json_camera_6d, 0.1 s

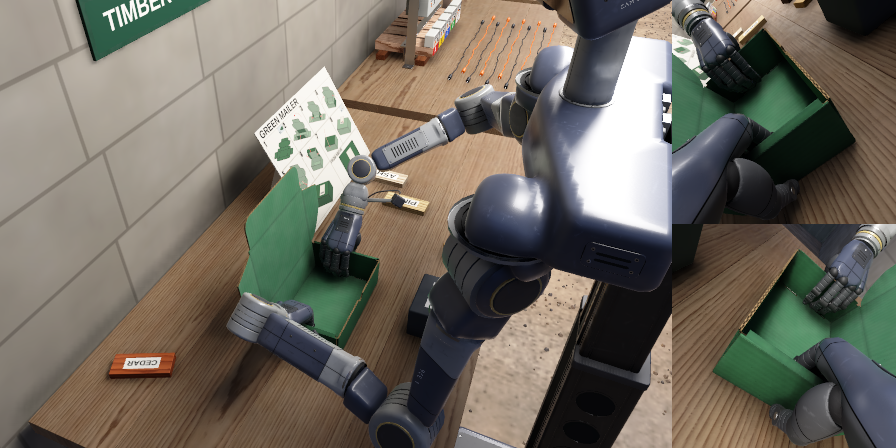R 24 107 1299, -2 81 59, -42 53 -74, 7, tips 15 36 123, 20 57 124, 4 58 124, -12 60 120, -28 59 109. L -74 246 1129, 3 75 67, -42 61 -67, 7, tips 15 -36 124, 22 -57 125, 4 -57 122, -12 -59 120, -26 -57 108. Base. Camera 1767, -1 -78 -63
{"right": {"position": [0.024, 0.107, 1.299], "rotation": [0.910, 0.256, -0.327, -0.415, 0.531, -0.739], "gripper": 0.007, "thumb": [0.015, 0.036, 0.123], "index": [0.020, 0.057, 0.124], "middle": [0.004, 0.058, 0.124], "ring": [-0.012, 0.060, 0.120], "little": [-0.028, 0.059, 0.109]}, "left": {"position": [-0.074, 0.246, 1.129], "rotation": [0.906, 0.264, -0.331, -0.422, 0.612, -0.668], "gripper": 0.007, "thumb": [0.015, -0.036, 0.124], "index": [0.022, -0.057, 0.125], "middle": [0.004, -0.057, 0.122], "ring": [-0.012, -0.059, 0.120], "little": [-0.026, -0.057, 0.108]}, "base": [0.000, 0.000, 0.000]}

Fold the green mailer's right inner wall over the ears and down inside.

{"right": {"position": [0.024, 0.108, 1.299], "rotation": [0.909, 0.257, -0.327, -0.416, 0.529, -0.740], "gripper": 0.013, "thumb": [0.015, 0.033, 0.123], "index": [0.020, 0.061, 0.124], "middle": [0.004, 0.062, 0.124], "ring": [-0.012, 0.066, 0.120], "little": [-0.028, 0.064, 0.109]}, "left": {"position": [-0.074, 0.246, 1.129], "rotation": [0.907, 0.262, -0.329, -0.420, 0.614, -0.669], "gripper": 0.012, "thumb": [0.015, -0.032, 0.124], "index": [0.022, -0.061, 0.125], "middle": [0.004, -0.061, 0.122], "ring": [-0.012, -0.063, 0.120], "little": [-0.026, -0.061, 0.108]}, "base": [0.000, 0.000, 0.000]}
